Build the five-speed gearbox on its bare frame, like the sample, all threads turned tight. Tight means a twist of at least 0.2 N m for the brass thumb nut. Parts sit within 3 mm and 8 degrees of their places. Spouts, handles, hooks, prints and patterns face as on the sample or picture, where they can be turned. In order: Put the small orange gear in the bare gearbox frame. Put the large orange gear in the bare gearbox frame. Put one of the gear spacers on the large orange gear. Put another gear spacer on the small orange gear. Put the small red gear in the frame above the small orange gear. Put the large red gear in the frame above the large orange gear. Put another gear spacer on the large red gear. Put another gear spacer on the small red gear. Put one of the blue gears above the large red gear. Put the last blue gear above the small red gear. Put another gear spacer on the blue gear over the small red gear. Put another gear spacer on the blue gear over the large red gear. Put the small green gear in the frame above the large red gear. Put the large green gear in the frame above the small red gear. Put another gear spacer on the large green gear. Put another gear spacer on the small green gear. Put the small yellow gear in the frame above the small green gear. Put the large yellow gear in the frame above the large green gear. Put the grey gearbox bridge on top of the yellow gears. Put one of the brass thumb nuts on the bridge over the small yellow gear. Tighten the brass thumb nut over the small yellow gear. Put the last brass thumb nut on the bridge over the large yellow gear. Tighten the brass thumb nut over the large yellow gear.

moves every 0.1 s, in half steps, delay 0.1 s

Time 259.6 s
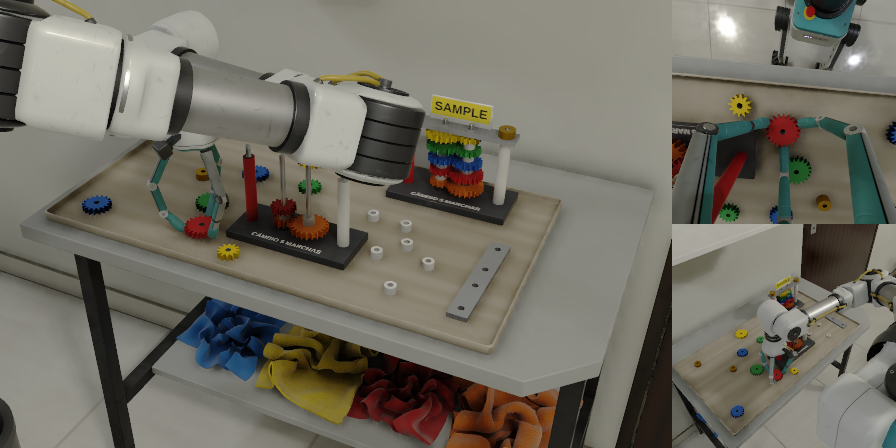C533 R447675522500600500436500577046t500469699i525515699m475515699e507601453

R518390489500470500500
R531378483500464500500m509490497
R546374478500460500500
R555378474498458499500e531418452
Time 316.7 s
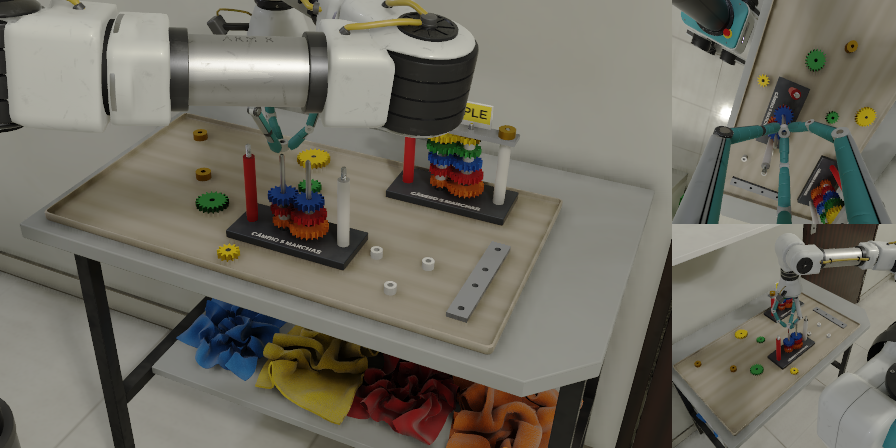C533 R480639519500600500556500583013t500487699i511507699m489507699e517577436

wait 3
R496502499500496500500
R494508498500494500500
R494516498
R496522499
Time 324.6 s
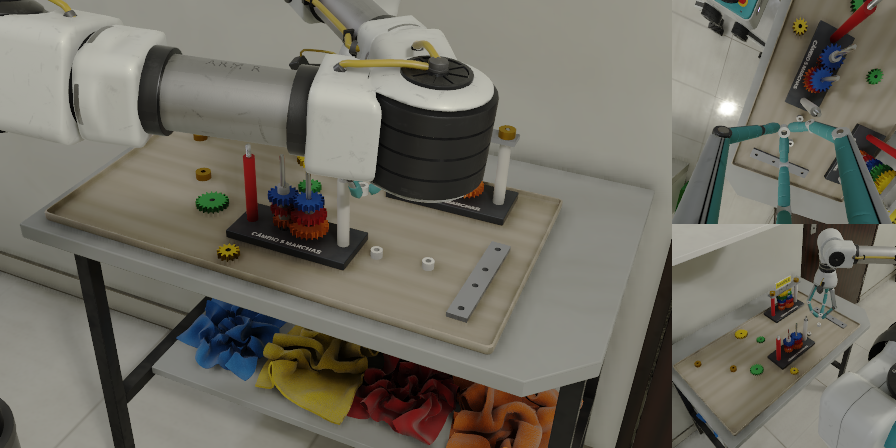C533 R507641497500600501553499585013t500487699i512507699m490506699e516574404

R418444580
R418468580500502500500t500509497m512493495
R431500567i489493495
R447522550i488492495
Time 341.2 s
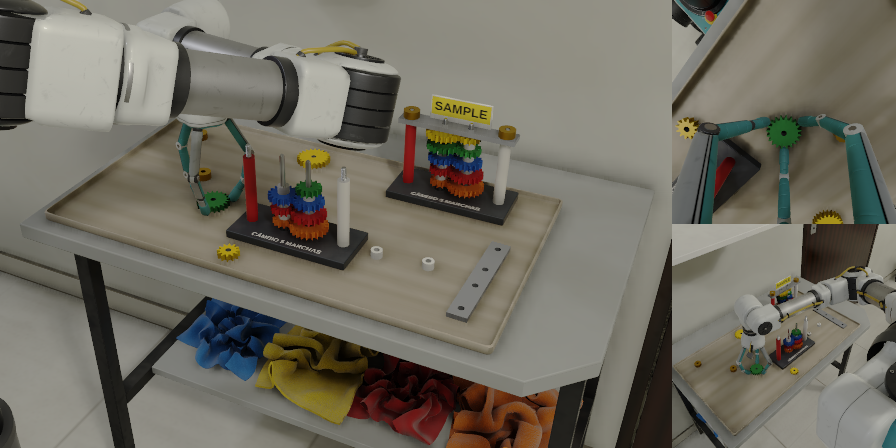C533 R449678542500600500521500598050t500469699i527515700m472516699e502598467

Ri486494496
Rm515491496
Rm514492497
Ri488495497
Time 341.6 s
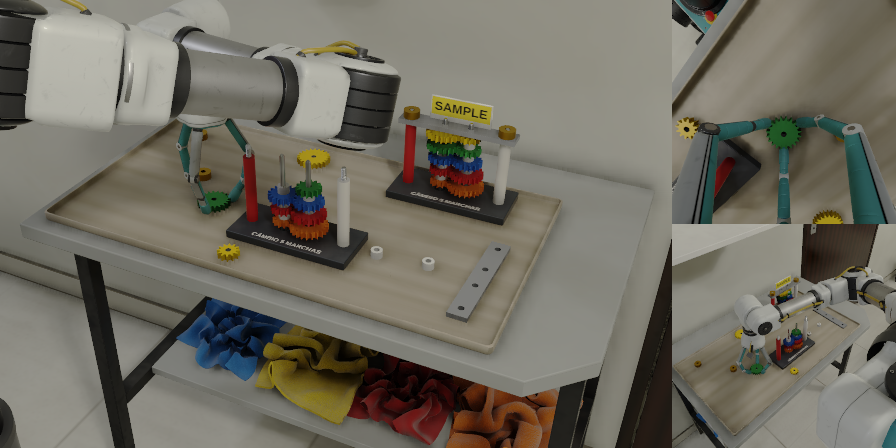C533 R449678542500600500521500598046t500472698i524513699m472516699e502598467

hold
hold
R498484499
R498466499500498500500
R501434498501488498500
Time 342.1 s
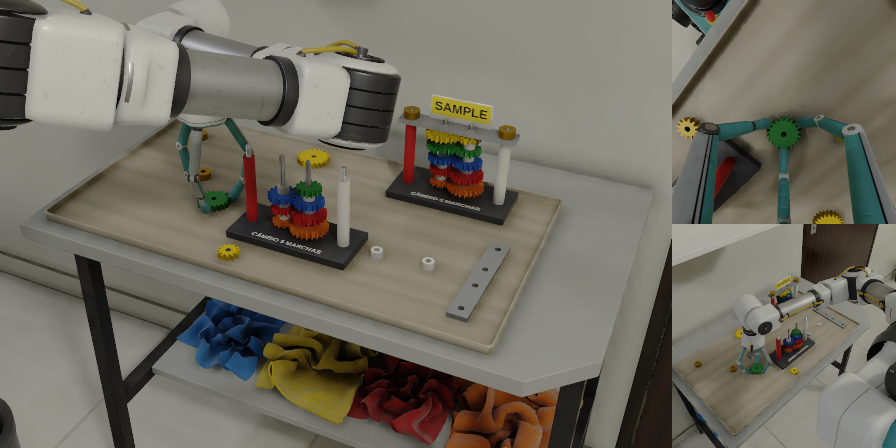C533 R449677542500600500521500598046t500472698i524514699m472516699e502598467

R502406494500476500500
R510380489500464500500t500508499i488496497m515492496e523432495
R519368481498458499500e528422486
R534366469498454499500
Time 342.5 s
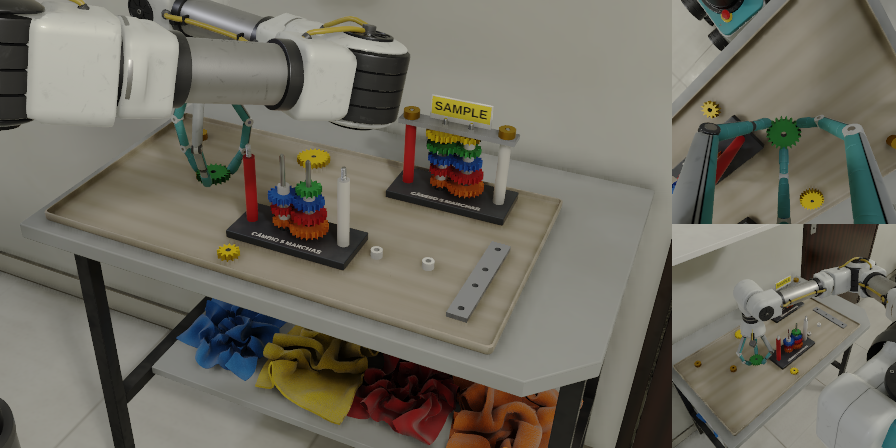C533 R450662541500600501507499600046t500472699i524514699m472516699e504592467

R546372457498454499500
R562384443498454499500
R578400434500454500500
R590422427500454500500
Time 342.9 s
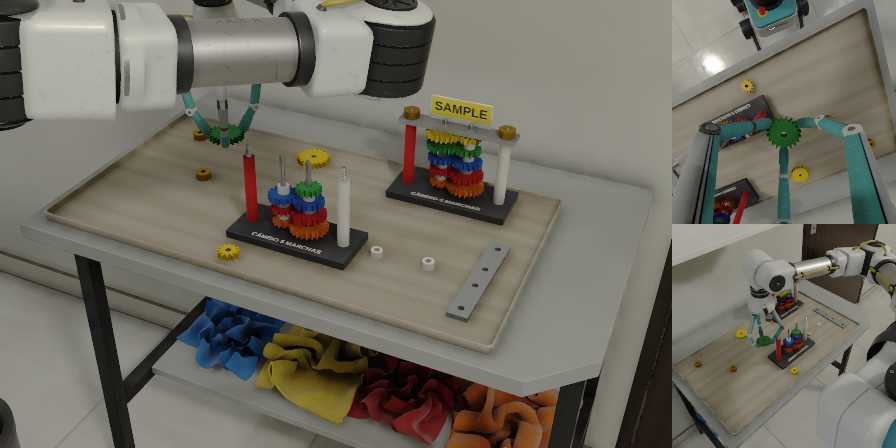C533 R458642534500600500481500598046t500472699i524514699m472516699e510579461

R598448424498454499500
R589482431498458499500
R576510444498466499500
R551526462498474499500i488497497
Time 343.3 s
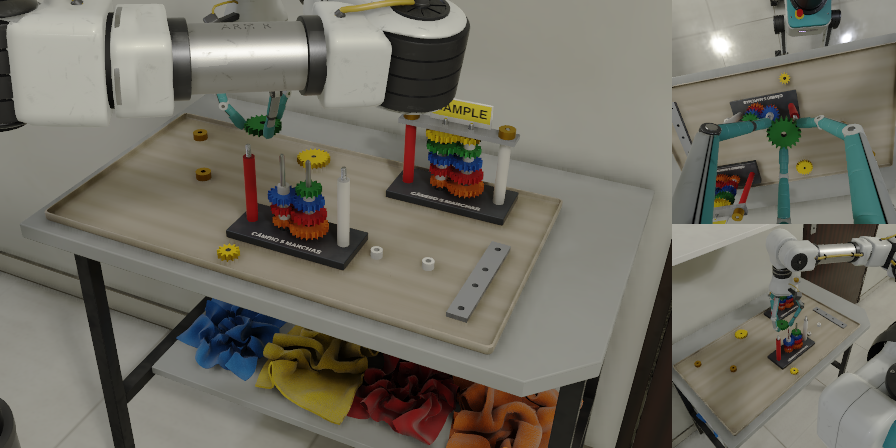C533 R474634522500600501457499590046t500472699i524514699m472516699e516574444

R528528480498482499500
R510522491
R501514498e501500490
R498506499
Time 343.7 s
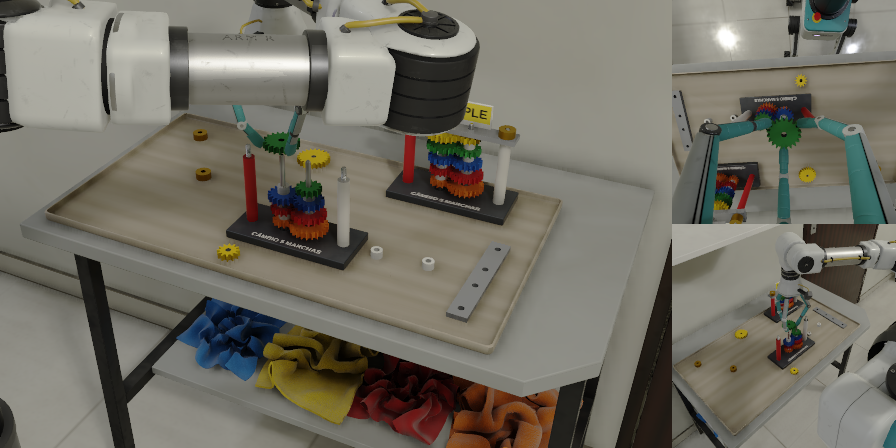C533 R479639519500600500448500586046t500472699i524515699m472516699e517576436

R498502499501500498500
hold
hold
hold
R496504499
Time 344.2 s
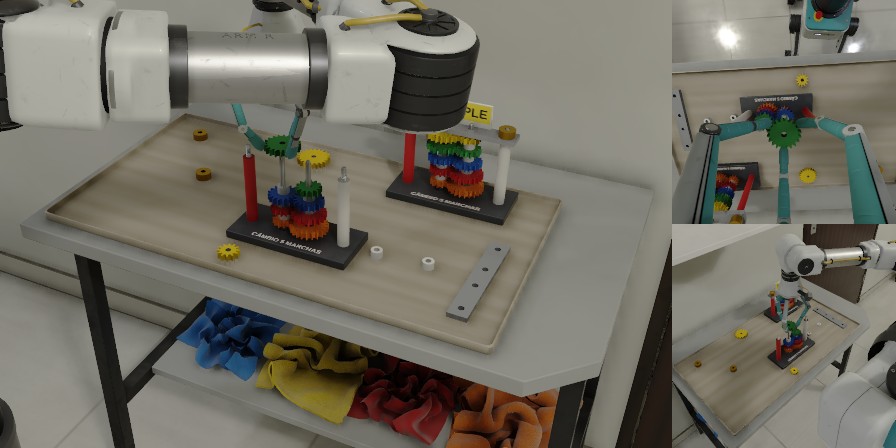C533 R480640519500600500448500586046t500472699i524515699m472516699e517575436

R496510499500498500500
R496516499t499507499i489496498m516492496
R498518499
R498524499
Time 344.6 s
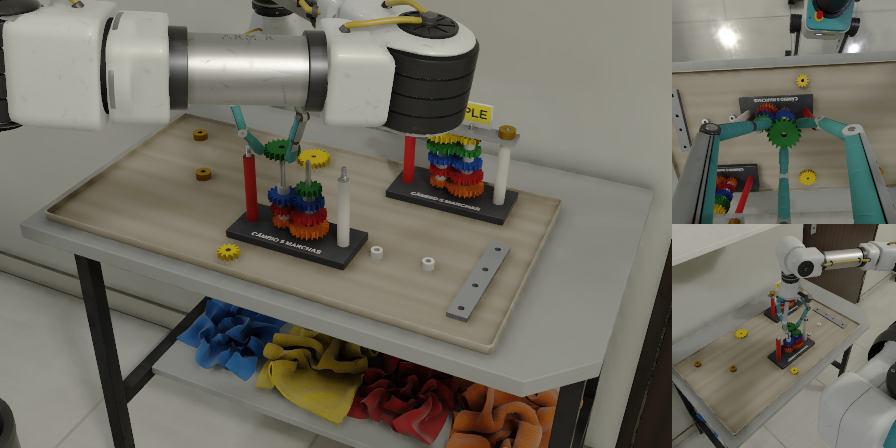C533 R479642519500600500448500585046t500472699i524515699m472516699e517576436

R498530499
R496538499
R498542499
R496538499
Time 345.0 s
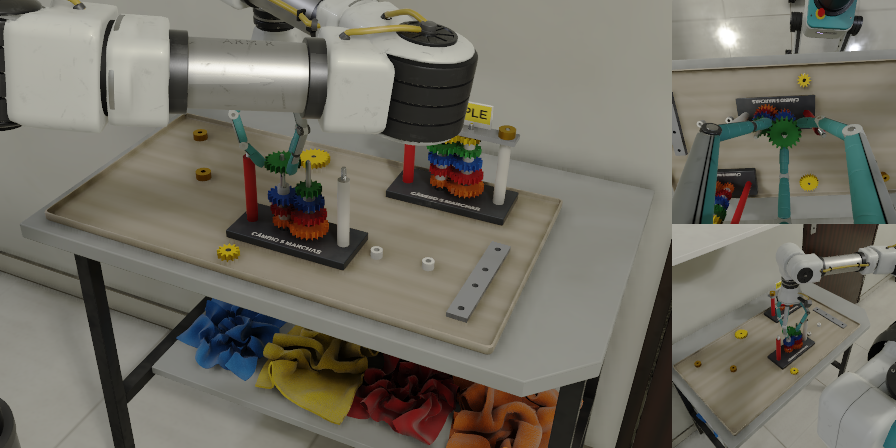C533 R480647519500600500447500585046t500472699i524515699m472516699e517578435

R496528499
hold
hold
R497500501
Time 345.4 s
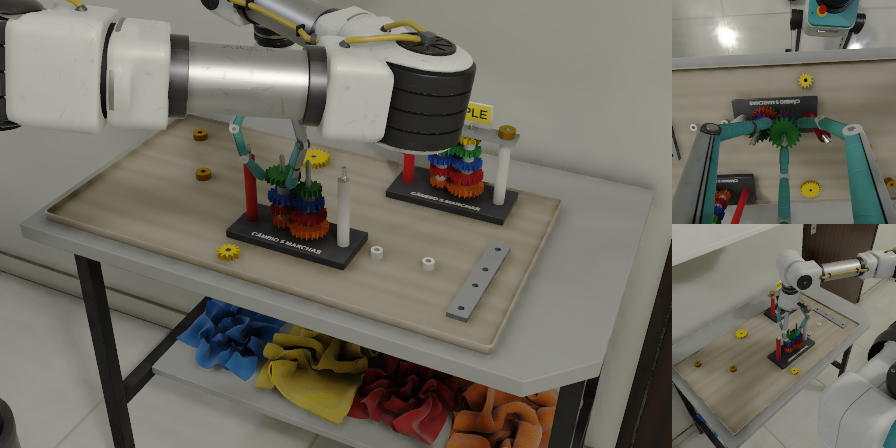C533 R479652519500600500447500585046t500472699i524515699m472516699e516581435

Rt499506498i488497497
hold
hold
R498498499
R498502499
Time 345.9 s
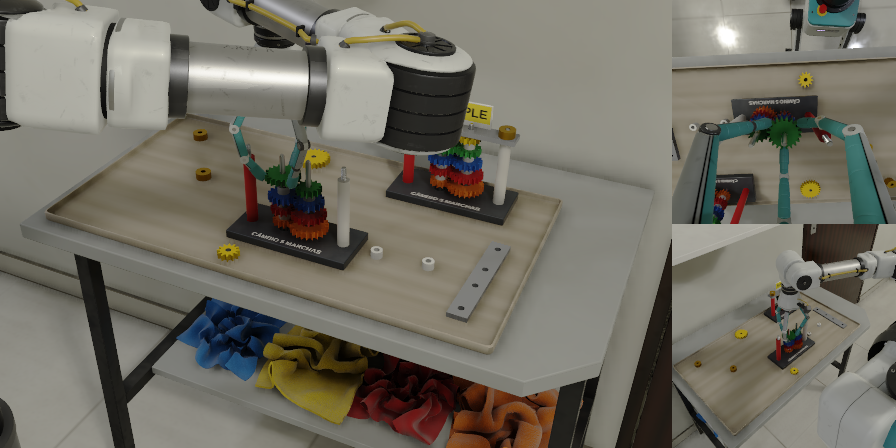C533 R479652519500600500447500585046t500472699i524515699m472516699e516581435

R498506499
R496510499
R496510499
R496508499
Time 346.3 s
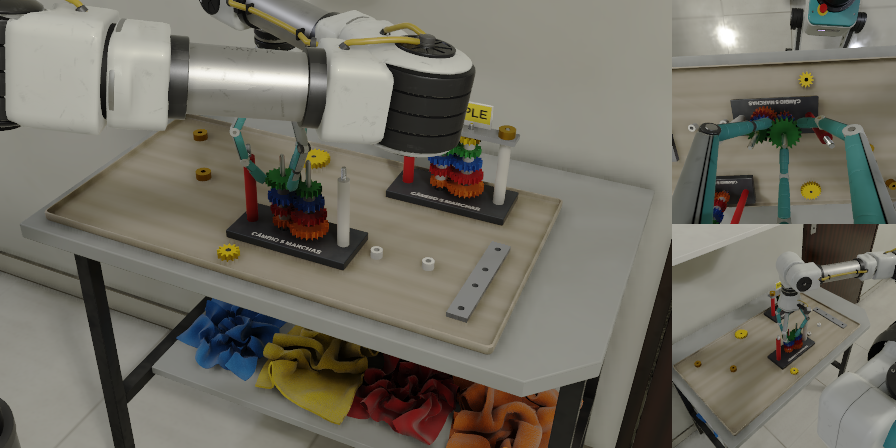C533 R479653519500600500447500585046t500472699i524515699m472516699e516582435

R498506499
hold
hold
hold
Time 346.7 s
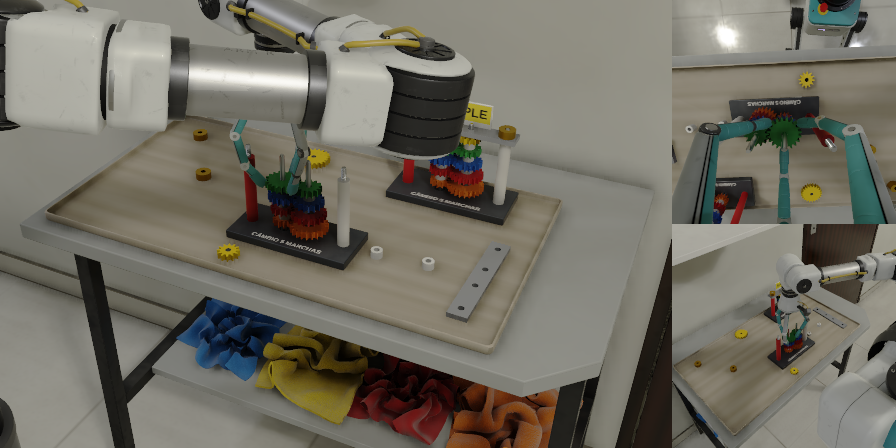C533 R479655519500600500447500585046t500472699i524515699m472516699e516582435

hold
Rt500503500i494499499m508496498
R496496499t500501500i500500501m500500501
R496484499t500499500i501500500m499500500
R498468499t500499500i501501500m499501500
R497436501t500498499i502501499m499501499
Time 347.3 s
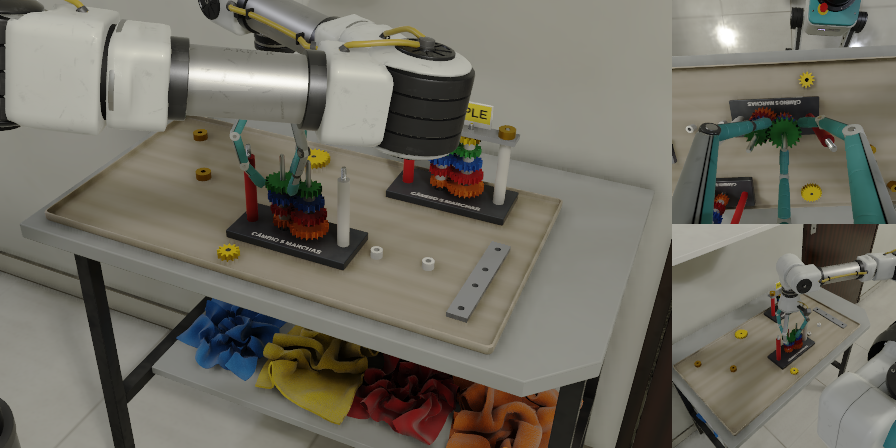C533 R479654518500600500447500585049t500471699i526516700m470517700e516582435

R498408499t500497500i502502500m498501500
R505396498500494500500t500491501i508505500m493504500e506454496
R516402495500488500500t500491501i508504500m495503500e506454489
R542428487500482500500t500493500m497501500
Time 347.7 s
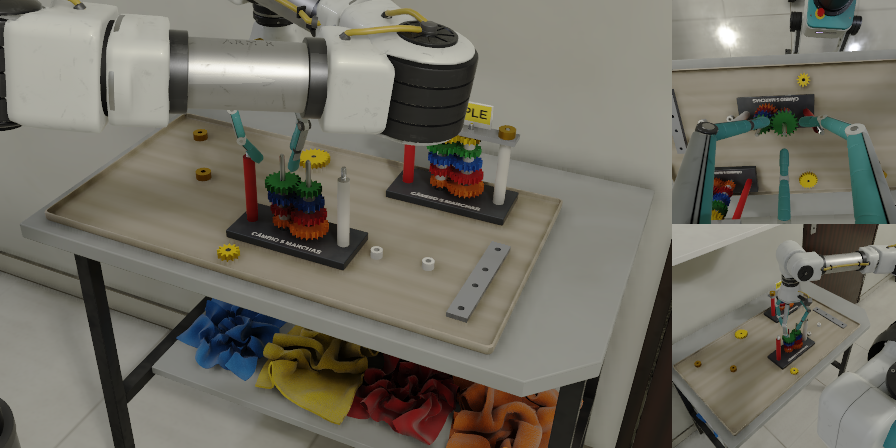C533 R480642519500600500447500585058t500466699i529518700m467519700e517577435

R568458475500476500500t500497500
R589502463500470500500
R600538454500466500500
R596574453500462500500
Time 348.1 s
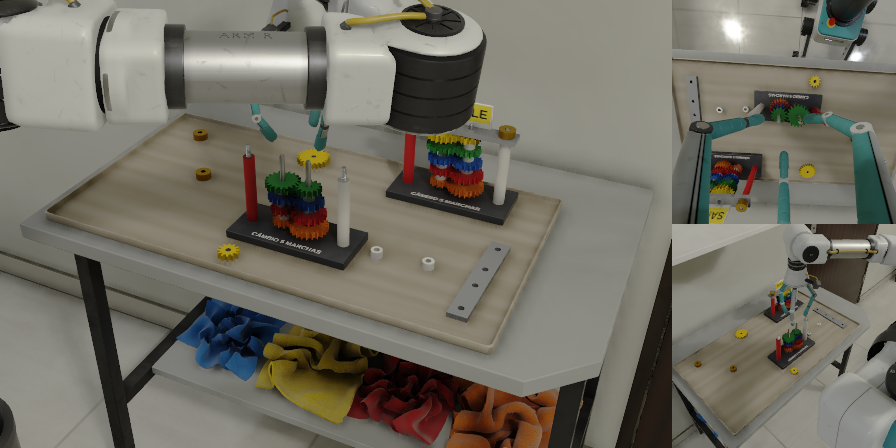C533 R489634515500600500437500578069t500459699i535521699m464520700e518573429

R588596454500462500500
R576612463501460498500
R565618471501462498500e495526460
R555614483501464498500
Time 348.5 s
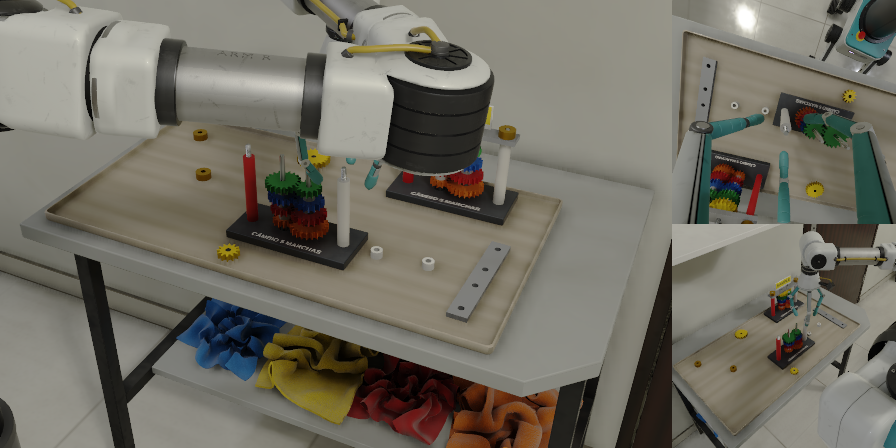C533 R504648508499600500422499562069t500459699i535521699m464520700e517577417

R543602491501470498500
R530578498501476498500
R519554500501484498500
R510532501501490498500
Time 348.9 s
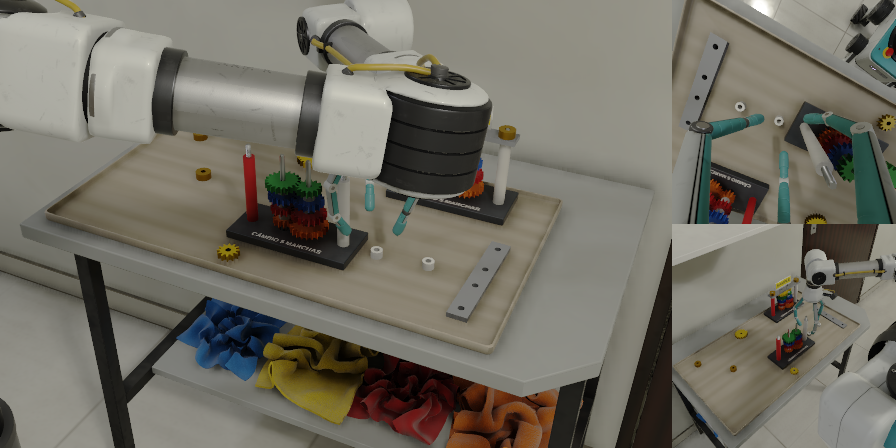C533 R513666506499600500412499547069t500459699i535521699m464520700e517581415

R506518502501494498500
hold
hold
hold
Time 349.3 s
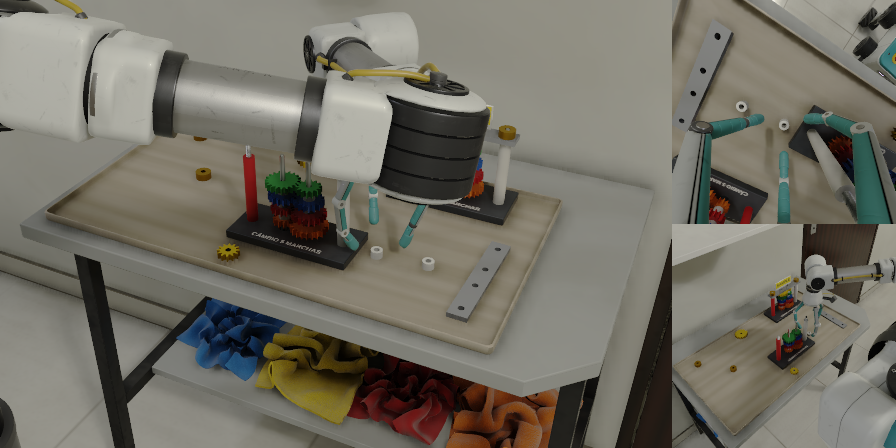C533 R515670506500600500410500543069t500459699i535521699m464520700e517583415

hold
R497506501t500506500i495497500m505497500
R497514501t500511500i490494500m510494500
R498526499t500512500i490494500m511494500
R498532499t500512500i490494500m511494500
